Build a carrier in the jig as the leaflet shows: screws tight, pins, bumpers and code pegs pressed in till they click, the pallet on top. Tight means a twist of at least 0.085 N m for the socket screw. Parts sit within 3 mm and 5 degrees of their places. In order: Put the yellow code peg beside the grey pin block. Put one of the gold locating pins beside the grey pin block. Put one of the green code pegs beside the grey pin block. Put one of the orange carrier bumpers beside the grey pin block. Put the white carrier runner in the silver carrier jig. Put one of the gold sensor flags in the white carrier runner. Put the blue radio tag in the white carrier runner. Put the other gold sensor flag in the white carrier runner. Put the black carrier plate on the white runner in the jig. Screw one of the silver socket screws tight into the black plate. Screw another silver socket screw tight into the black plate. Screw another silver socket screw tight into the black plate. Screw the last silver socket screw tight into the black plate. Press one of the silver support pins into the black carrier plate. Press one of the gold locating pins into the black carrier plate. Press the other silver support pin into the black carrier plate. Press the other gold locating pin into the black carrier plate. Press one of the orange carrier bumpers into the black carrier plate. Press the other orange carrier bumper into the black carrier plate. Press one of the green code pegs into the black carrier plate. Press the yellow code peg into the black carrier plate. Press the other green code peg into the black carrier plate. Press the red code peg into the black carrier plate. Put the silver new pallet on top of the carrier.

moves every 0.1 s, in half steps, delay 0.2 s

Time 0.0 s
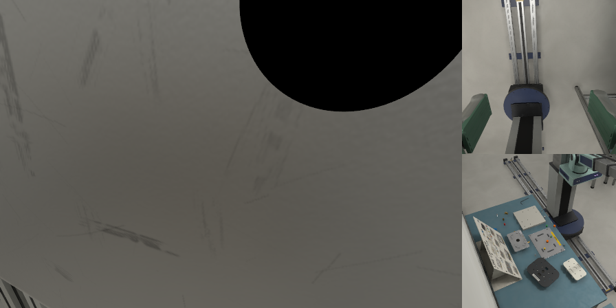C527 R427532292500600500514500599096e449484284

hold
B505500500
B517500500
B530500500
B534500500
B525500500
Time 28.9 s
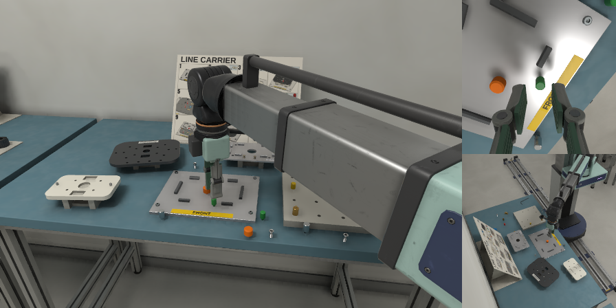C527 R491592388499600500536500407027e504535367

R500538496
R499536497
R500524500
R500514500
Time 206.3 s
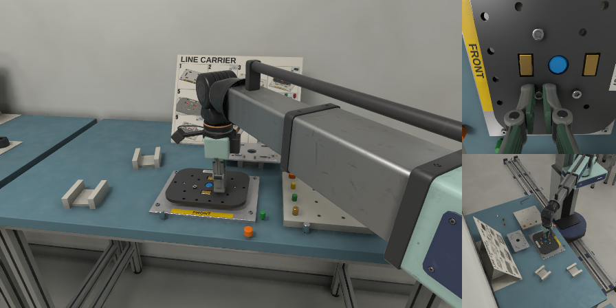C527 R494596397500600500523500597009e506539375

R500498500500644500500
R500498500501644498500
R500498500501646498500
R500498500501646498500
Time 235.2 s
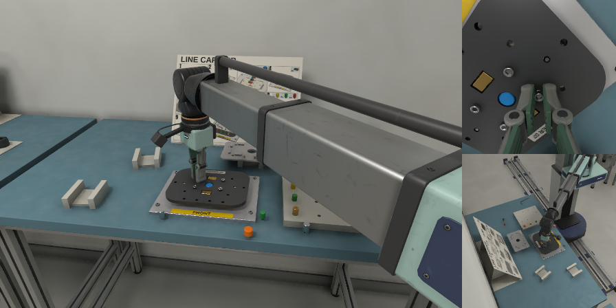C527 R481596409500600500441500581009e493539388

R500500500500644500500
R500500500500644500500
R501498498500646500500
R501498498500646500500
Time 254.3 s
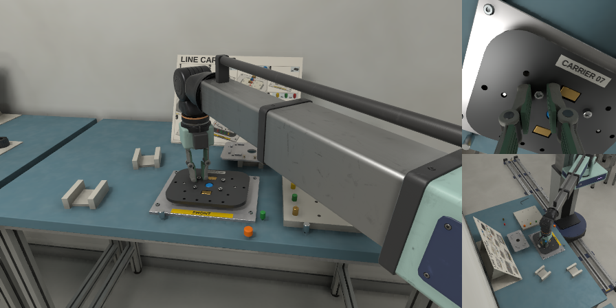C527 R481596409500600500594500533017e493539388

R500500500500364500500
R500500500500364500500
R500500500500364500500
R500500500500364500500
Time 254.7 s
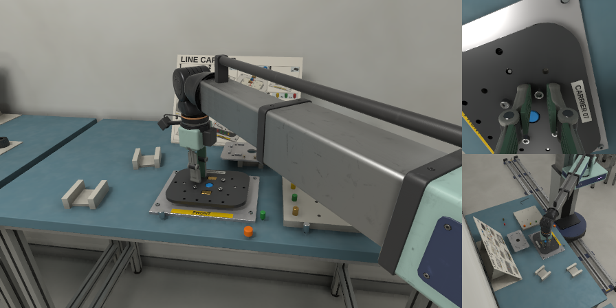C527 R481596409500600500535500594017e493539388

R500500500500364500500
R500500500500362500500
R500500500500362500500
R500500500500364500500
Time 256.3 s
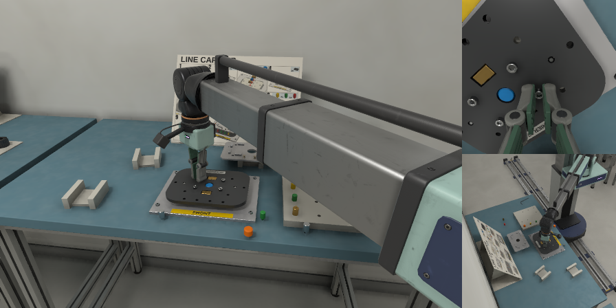C527 R481596410500600500439500580008e493539388

R500500500500636500500
R500500500500636500500
R500500500500636500500
R500500500500638500500
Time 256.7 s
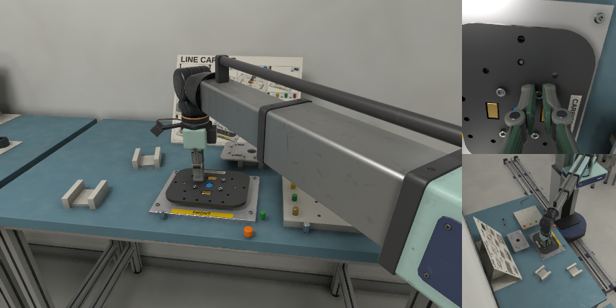C527 R481596409500600500513500599008e493539388

R500500500500638500500
R500500500500638500500
R500500500500638500500
R500500500500638500500
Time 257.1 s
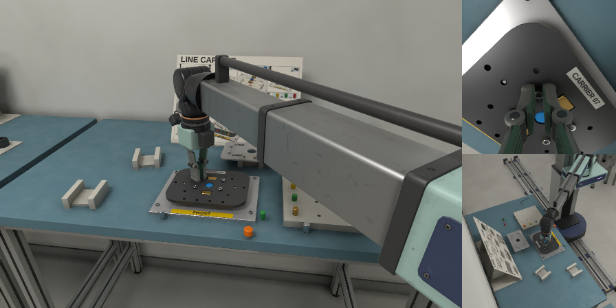C527 R481596410500600500579500561008e493539388

R500500500500638500500
R500500500500636500500
R500500500500636500500
R500500500500630500500
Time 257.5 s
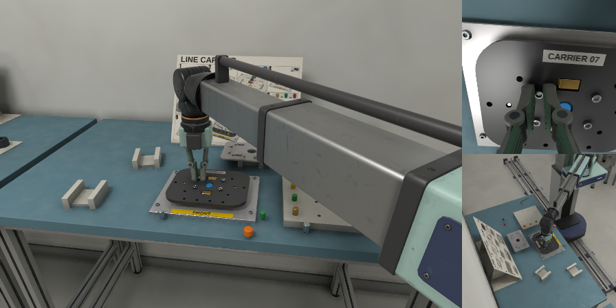C527 R481596410500600500599500487008e493539388

R500500500500596500500
hold
hold
hold
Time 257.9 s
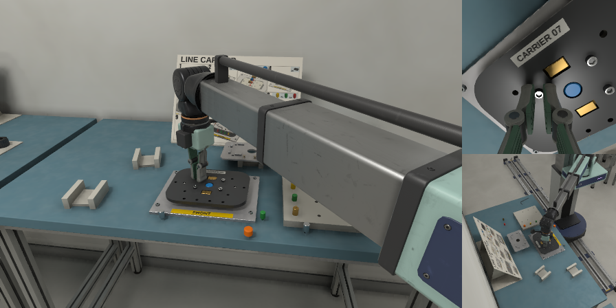C527 R481596410500600500570500429009e493539388

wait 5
R500502500
hold
hold
R500502500500544500500
R500502500500578500500
R500502500500578500500
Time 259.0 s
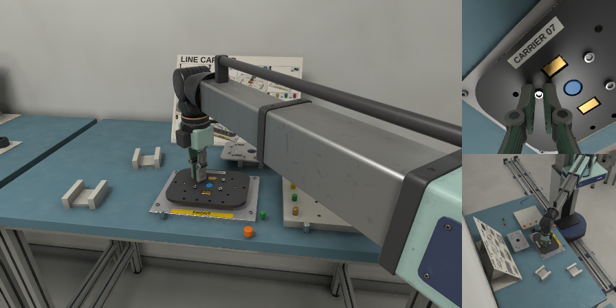C527 R481596410500600500567500426009e493539388

hold
hold
hold
hold
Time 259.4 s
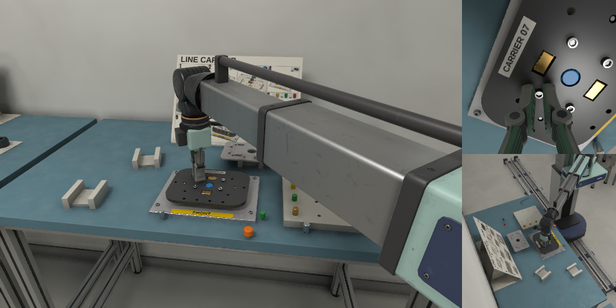C527 R481596410500600500536500407008e493539388

hold
R500500500500500500515
R500500500500500500512
hold
hold
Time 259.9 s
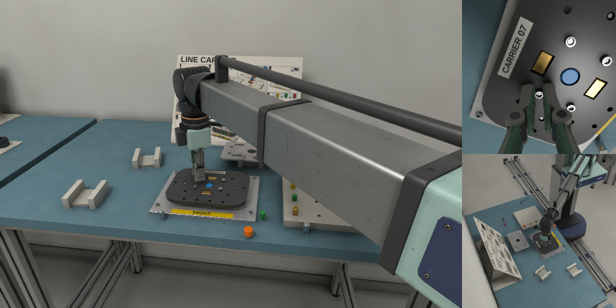C527 R481596410500600500534500406010e493539388

R500500500
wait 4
R499486497
R494470489500500500505
R481464468
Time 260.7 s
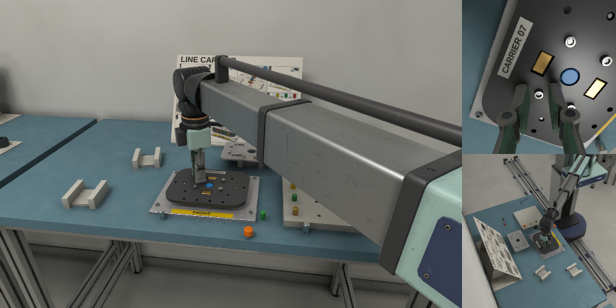C527 R481596410500600500534500406020e493539388

R465468442
R449480414
R438490394
R432500387
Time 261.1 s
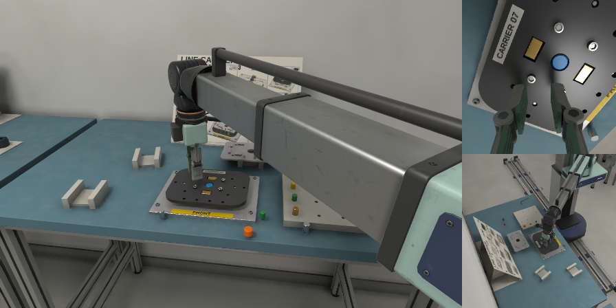C527 R478591405500600500534500406025e491535384

R435508391500500500503
R447516413
R463522437
R481518466
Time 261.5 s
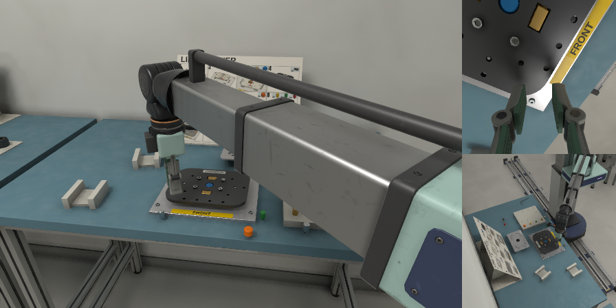C527 R468590388500600500534500406028e482534367

hold
R497502497
hold
hold
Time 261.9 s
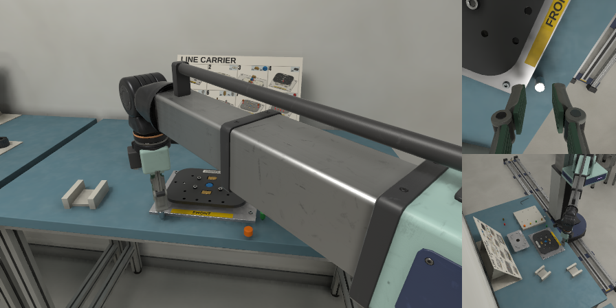C527 R463593379500600500534500406028e479537360

hold
R500512500
R501524498
R499534497
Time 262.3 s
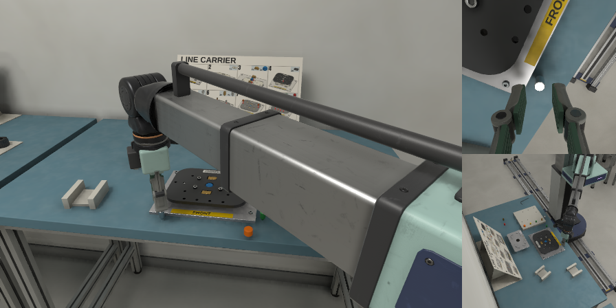C527 R463593379500600500534500406028e478537360

R498534499
R500524500
hold
hold
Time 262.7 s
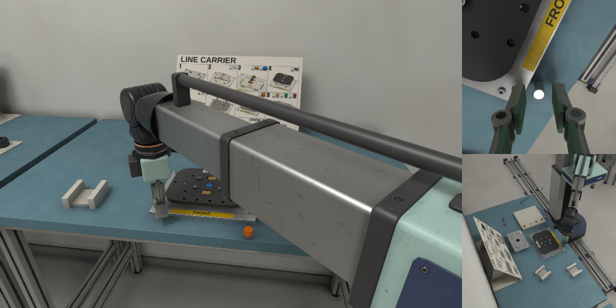C527 R463598379500600500534500406028e478541360

hold
R500500500500500500472
hold
hold
hold
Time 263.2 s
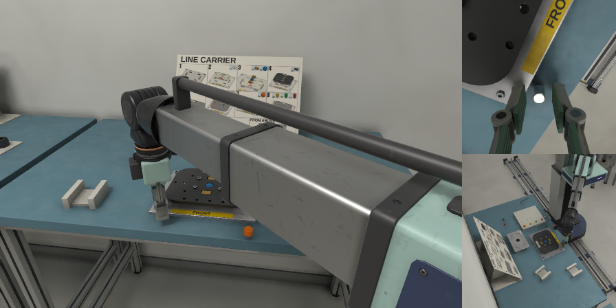C527 R463599379500600500534500406028e478542360

hold
hold
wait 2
R499478502
R502458505
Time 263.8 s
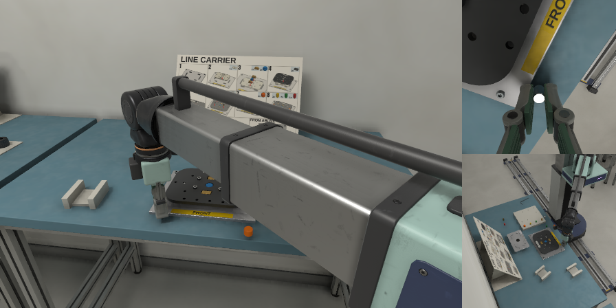C527 R463599379500600500534500406011e478542360

R513438521
R526438541
R542452567
R552474584
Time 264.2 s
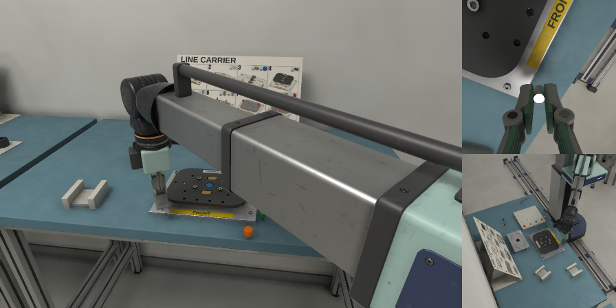C527 R463594380500600500534500406011e479537361

R550498579
R539510564
R524512536500500500500
hold
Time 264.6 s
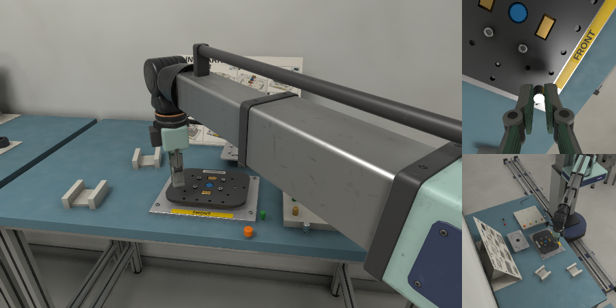C527 R472588394500600500534500406011e485532372

hold
hold
hold
R497510501
R497520501
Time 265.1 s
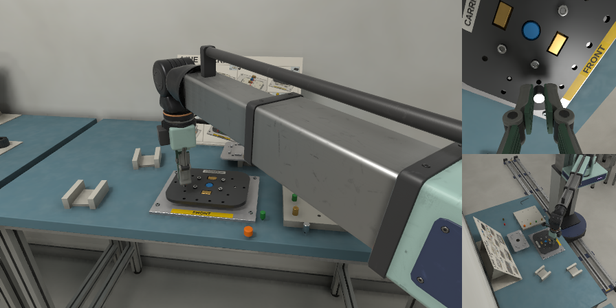C527 R474590397500600500534500406011e488534376

R497526501
R500526500
R501524498
R500524500
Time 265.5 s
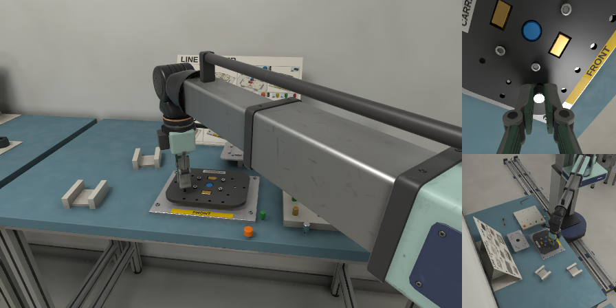C527 R473593397500600500534500406011e487536376

R500522500
hold
hold
R500504500
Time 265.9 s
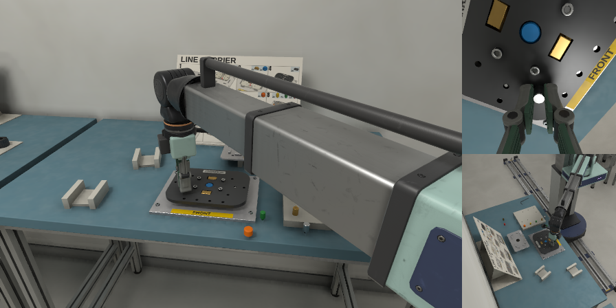C527 R473595397500600500534500406011e487538376

R500498500
R500496500
hold
hold
R500498500500500500514
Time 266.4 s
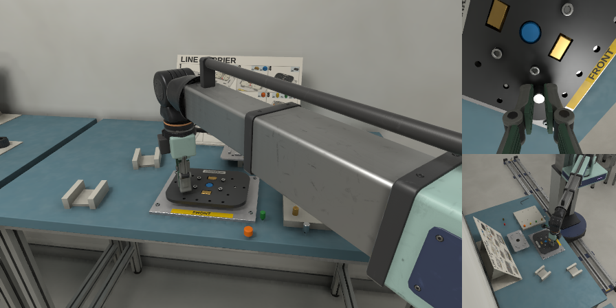C527 R473595397500600500534500406011e487538376

R500500500500500500512
hold
hold
hold
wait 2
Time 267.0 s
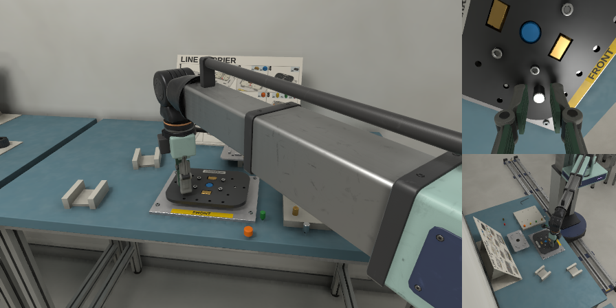C527 R473595397500600500534500406023e487538376

R502486501
R507470499
R530460491
R555462482500500500504
R587472473
R607482466
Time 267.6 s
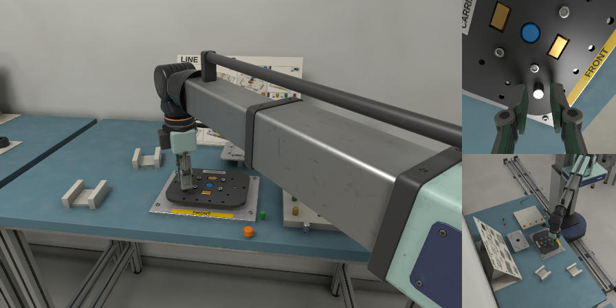C527 R475591397500600500534500406023e488535376

R622490462
R625496459
R627498460
R627500460
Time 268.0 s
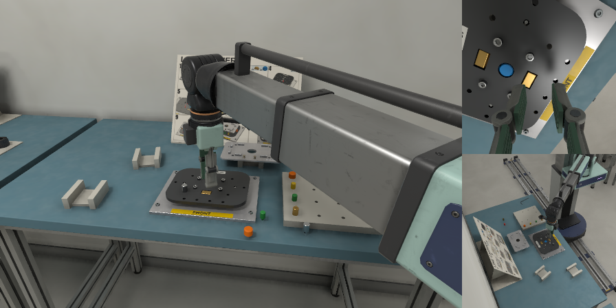C527 R491587392500600500534500406027e503531370

R627500460
R627502460
R620504461
R610506465
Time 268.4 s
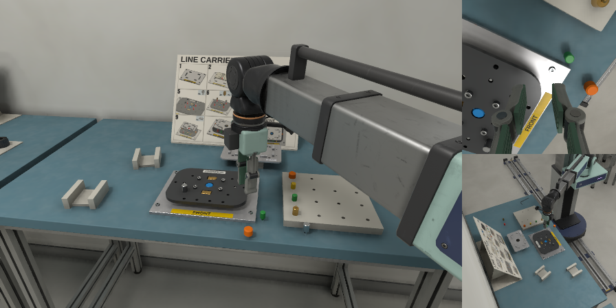C527 R512587385500600500534500406027e523531362

R588512471
R562516480
R535512489
R515506495
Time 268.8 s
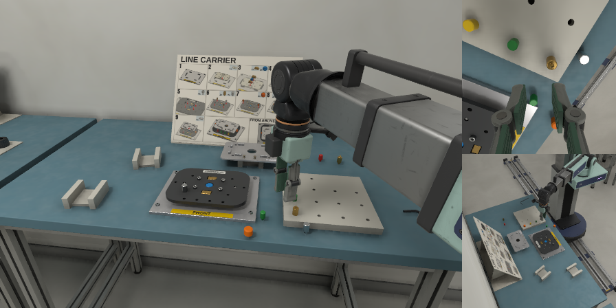C527 R529587379499600500534500406027e539532355

hold
hold
hold
R502516501
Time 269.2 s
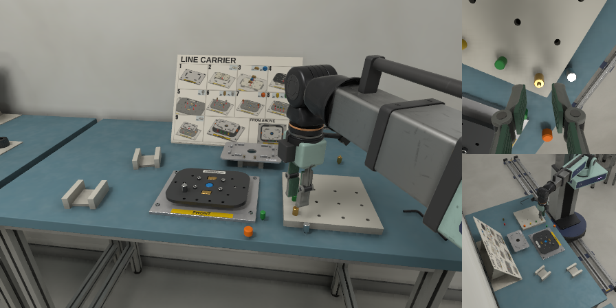C527 R535589377500600500534500406027e543534354

R502530501
R502540501
R500540500
R500528500
hold
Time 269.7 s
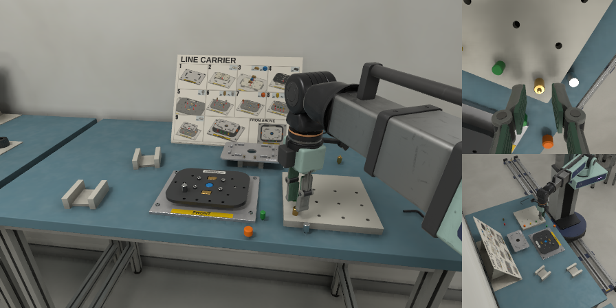C527 R536593378500600500534500406027e543537354

hold
hold
R500500500500500500473
hold
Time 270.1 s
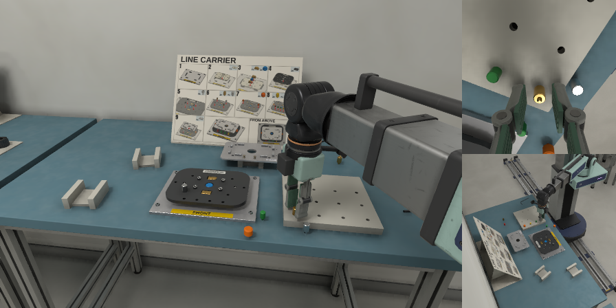C527 R536597378500600500534500406027e543540354

hold
hold
hold
hold
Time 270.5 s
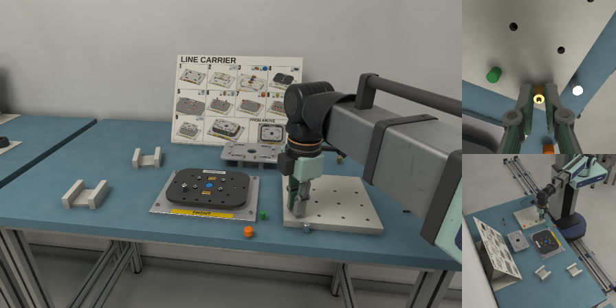C527 R536597378500600500534500406012e543540354

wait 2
R500484500
R496466500
R482454508
R461454516
R431464530
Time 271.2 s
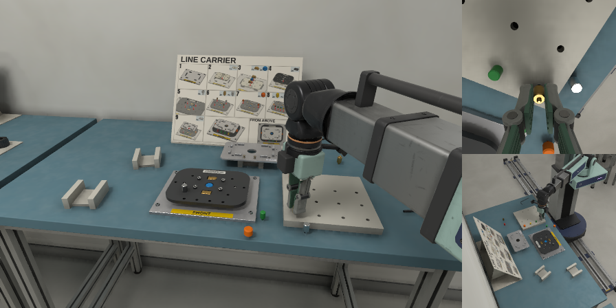C527 R536595378500600500534500406011e543538354

R406476539
R389486547
R382494551
R386502550
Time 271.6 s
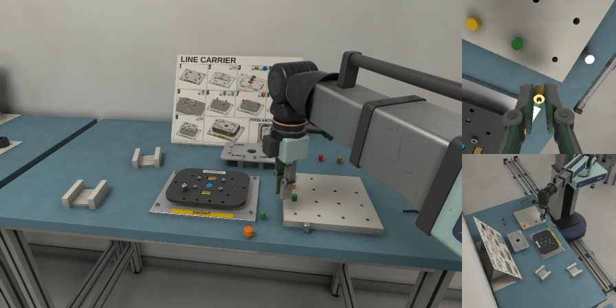C527 R526588382500600500534500406011e535532358

R395506545
R416512535
R440514525
R466512514
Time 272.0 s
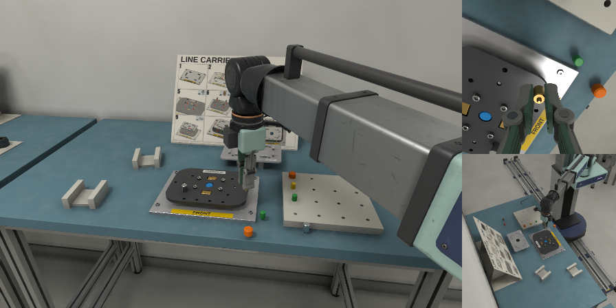C527 R507588390501600500534500406011e518532367

hold
hold
hold
hold
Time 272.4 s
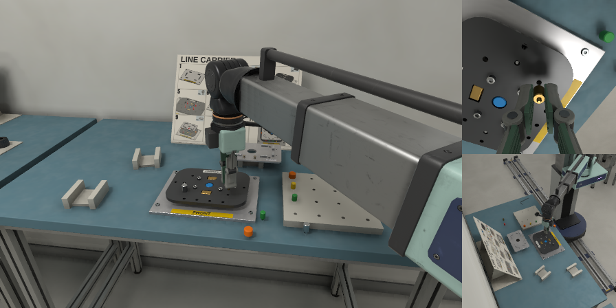C527 R499590393500600500534500406011e511534371

R500510500
R499520497
R499526497
R501526498
R500524500
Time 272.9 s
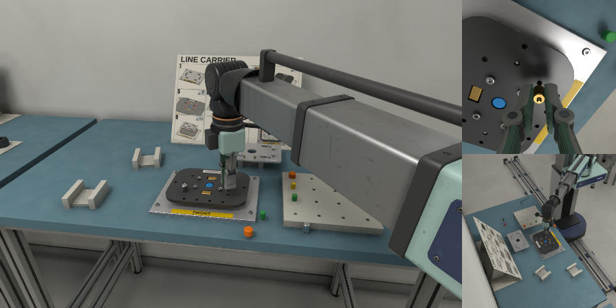C527 R499590393500600500534500406011e511535371

R500524500
R500522500
hold
hold
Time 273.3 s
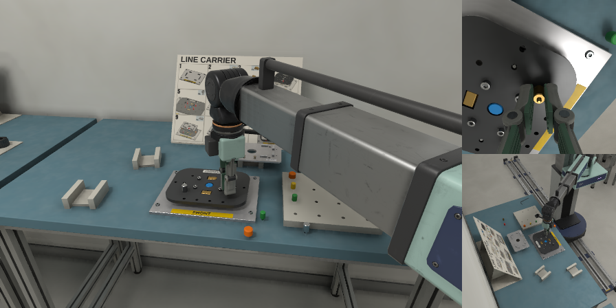C527 R499594393500600500534500406011e511538370

R500504500
R500498500
R500496500
hold
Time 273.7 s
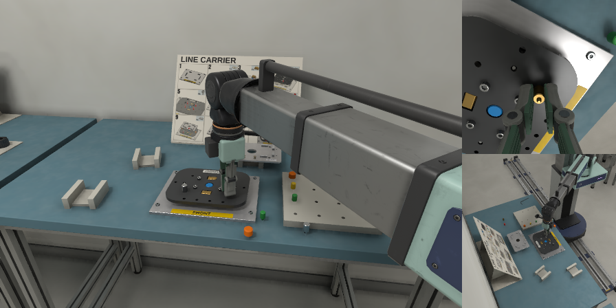C527 R499595393500600500534500406011e511538371

hold
R500498500500500500515
R500500500500500500511
hold
hold
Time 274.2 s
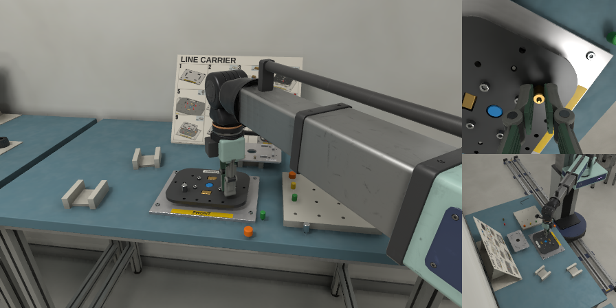C527 R499595393500600500534500406016e511538371

R500502500
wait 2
R503486499
R506474496500498500500
R521468485500488500500
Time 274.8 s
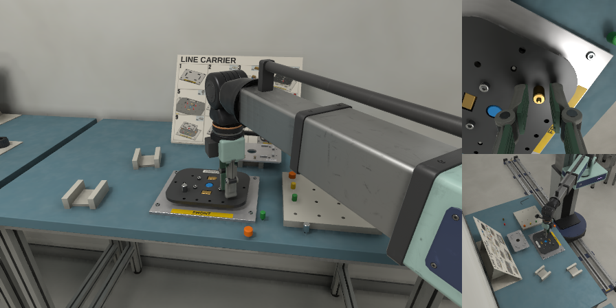C527 R499595393500600500534500406023e511538371

R539472473500474500505
R565480458500454500500
R584486444500438500500
R598492435500428500500
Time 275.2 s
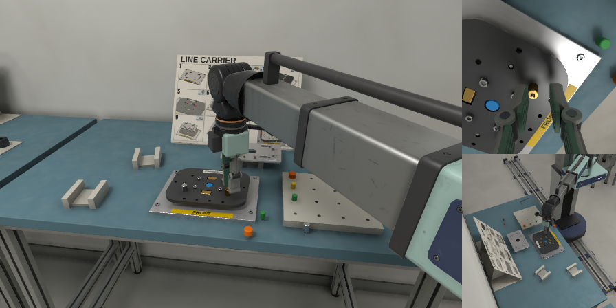C527 R501591392500600500537500407023e513534369

R603496430500424500500
R604500431500424500500
R602504432500424500500
R596508436501428498500
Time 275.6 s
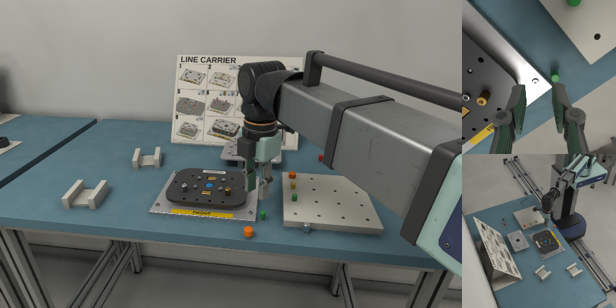C527 R515589382500600500567500425028e527533358

R587514441501434498500
R566522456501446498500
R545526471498458499500
R523522486
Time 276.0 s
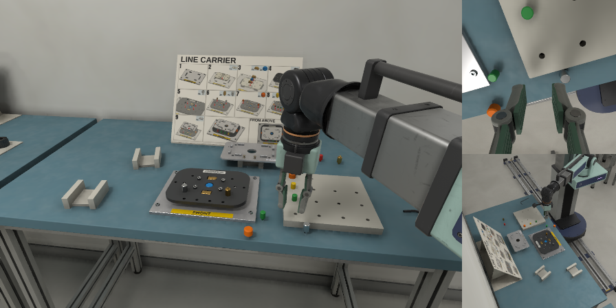C527 R533590370500600501593500464028e542534346

R509512493498488499500
hold
hold
R500500500
